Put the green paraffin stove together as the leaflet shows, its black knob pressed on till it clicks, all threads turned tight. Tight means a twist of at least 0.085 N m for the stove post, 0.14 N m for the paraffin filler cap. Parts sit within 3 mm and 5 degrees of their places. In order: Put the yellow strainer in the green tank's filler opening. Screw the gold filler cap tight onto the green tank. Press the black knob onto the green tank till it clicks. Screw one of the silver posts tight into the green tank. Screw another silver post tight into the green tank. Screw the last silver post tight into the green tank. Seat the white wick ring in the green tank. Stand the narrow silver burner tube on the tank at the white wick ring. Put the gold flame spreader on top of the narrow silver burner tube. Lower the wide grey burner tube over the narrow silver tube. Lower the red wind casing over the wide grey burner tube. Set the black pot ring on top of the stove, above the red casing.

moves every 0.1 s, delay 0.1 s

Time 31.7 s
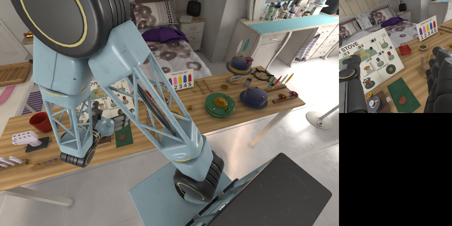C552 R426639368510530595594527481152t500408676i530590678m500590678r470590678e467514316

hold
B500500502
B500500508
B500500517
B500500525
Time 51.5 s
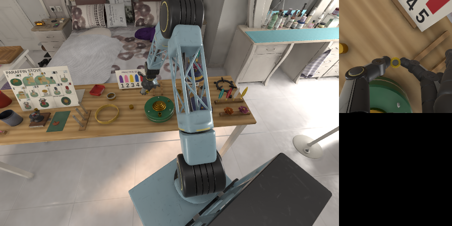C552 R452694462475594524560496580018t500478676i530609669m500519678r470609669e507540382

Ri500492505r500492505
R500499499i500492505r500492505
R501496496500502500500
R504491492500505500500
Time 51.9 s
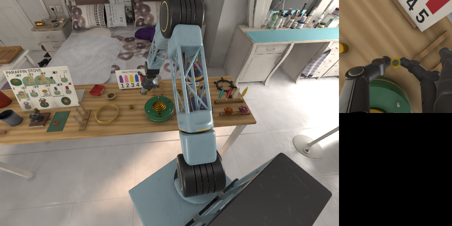C552 R452694461475594524560496580018t500478676i530600675m500519678r470600675e507539381

R507482484500509500500
R511475477500514500500i500500499r500500499
R513467469500518499500
R516463465500521499500
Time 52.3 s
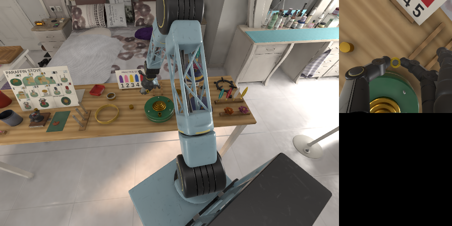C552 R456686454479594528572496569018t500478676i530597676m500519678r470597676e502528369

R516466464500521499500i500497501r500497501
R517473466499520499500e481473453
R517480466499519499500e485478458
R518486463499519499500e486481460
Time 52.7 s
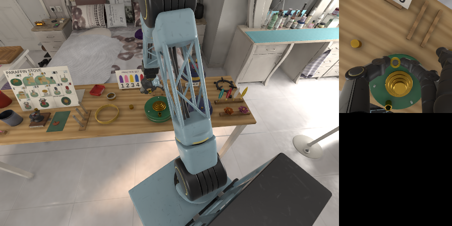C552 R463673440488594533589496546018t500478676i530595676m500519678r470595676e495516349

R518491459500519499500e484484461
R518498459500519499500e483489465
R518504460499519499500e482493470
R518509461499519499500e480497476
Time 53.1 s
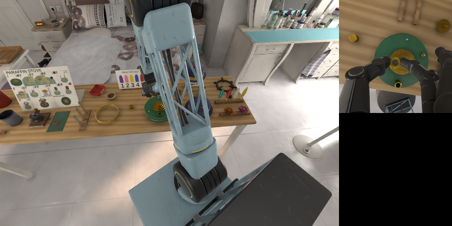C552 R471670424497594535598496520018t500478676i530595676m500519678r470595676e490510334

R518515461499519499500e476500481
R516519465500517499500e472505487
R512521474500513499500e470509493
R508518484500508499500
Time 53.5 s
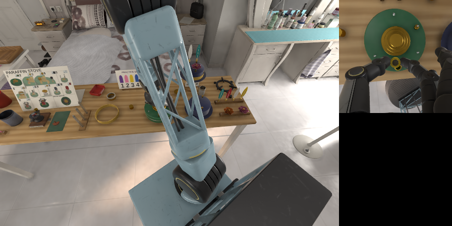C552 R479677409506594534600496495018t500478676i530595676m500519678r470595676e480512329

R504512493499504499500
R501507498
hold
hold
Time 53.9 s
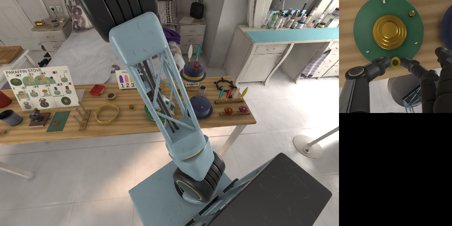C552 R480681406508594533599495489018t500478676i530595676m500519678r470595676e476514329

hold
hold
R501502498
R501505497499500500500
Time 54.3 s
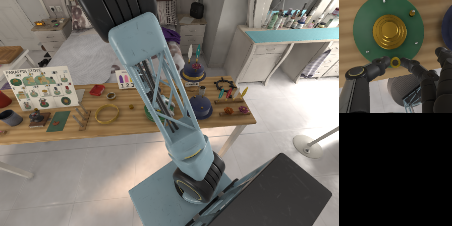C552 R480681406508594533599495489018t500478676i530595676m500519678r470595676e476514330

R501508497
R501510498
R501509498
R501506499
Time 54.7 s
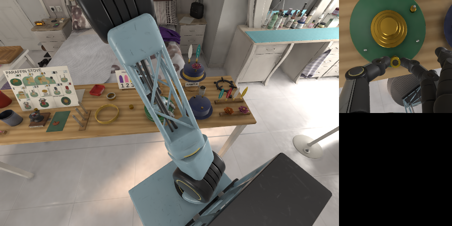C552 R481685405509594532599495490018t500478676i530595676m500519678r470595676e474516332

hold
hold
hold
R500502500
R500504500
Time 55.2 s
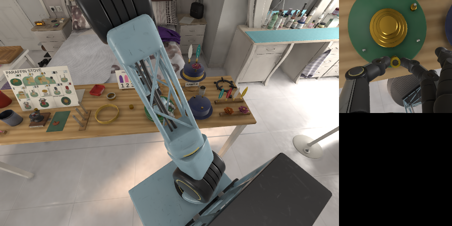C552 R481686405508594532599495489018t500478676i530595676m500519678r470595676e474516333

R500506500
R500507500
R500507500
R500506500
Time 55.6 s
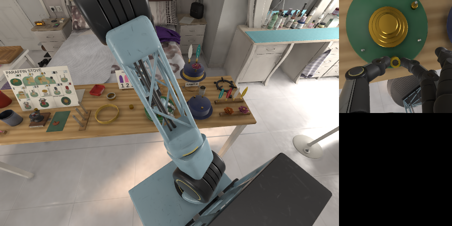C552 R481689405509594532599495489018t500478676i530595676m500519678r470595676e472518335

hold
hold
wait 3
Rt500509497m500488496
Rt500503499m500496499
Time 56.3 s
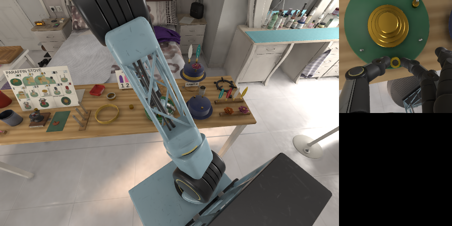C552 R481690405508594532599495489018t500478676i530595676m500518677r470595676e471518336

Rt500499500m500501500
hold
Rt500499500
Rt500499500m500500499
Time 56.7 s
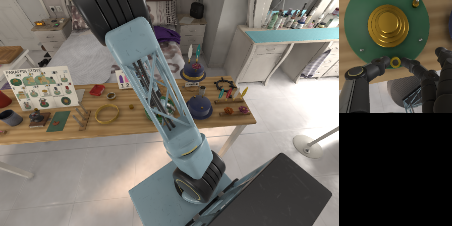C552 R481690405508594532599495489021t500476676i530595676m500521678r470595676e471518336

Rt500497500m500502500
Rt500493500i500510495m500508500r500510495
Rt500491500i500519489m500509500r500519489
Rt500494500i500520488m500507500r500520488
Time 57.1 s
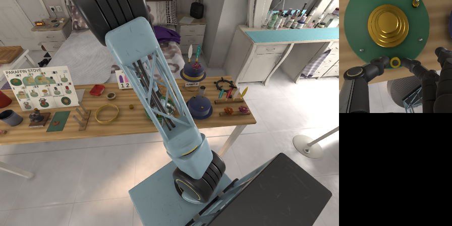C552 R481690405508594532599495489029t500472676i530599674m500525678r470599674e471518336

Rt500498500i500519487r500519487
Ri500513490r500513490
hold
Ri500505496r500505496
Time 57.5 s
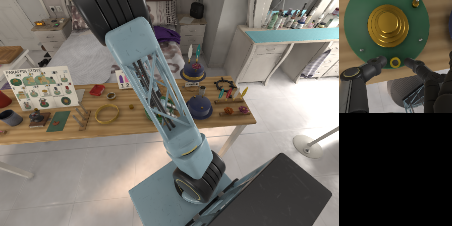C552 R481690405508594532599495489038t500468676i530621660m500529678r470621660e471518336

hold
hold
R500497500t500496500m500504500
R500492500t500493500m500507500
R500483500499500500500t500492500m500507500
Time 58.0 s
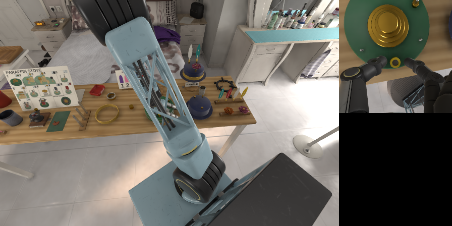C552 R481689405509594532599495489041t500467676i530624657m500531678r470624657e472518335

R499476500m500505500
R495476502499496500500
R490481505499492501500
R487489509498488502500
